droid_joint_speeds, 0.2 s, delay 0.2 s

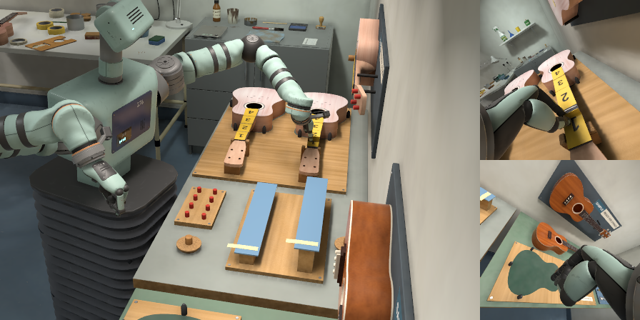R joints 107 124 -79 125 118 -87 67, 381 -433 287, 0 0 -100, 97 -25 0, 0, tips 17 37 67, 15 39 104, 5 37 62. L joints 91 77 -97 99 -152 123 -60, 492 451 86, 22 16 -96, 44 -89 -4, 0, tips 13 -33 104, 14 -42 105, 6 -37 58. Torso joints 237. Base. Camera 1005 -1164 934, -38 79 -49, 90 44 2

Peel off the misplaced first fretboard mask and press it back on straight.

[0.00, 0.00, -0.01, 0.00, -0.01, 0.01, 0.00, 1.00, 0.000, 0.000, 0.000, 0.000, 0.000, 0.000, 0.000, 0.000, 0.000, 0.15, -0.01, -0.23, 0.03, 0.11, -0.13, 0.10, 1.00, 0.000, 0.000, 0.000, 0.000, 0.000, 0.000, 0.000, 0.000, 0.000, 0.001, 0.000, 0.000, 0.00]
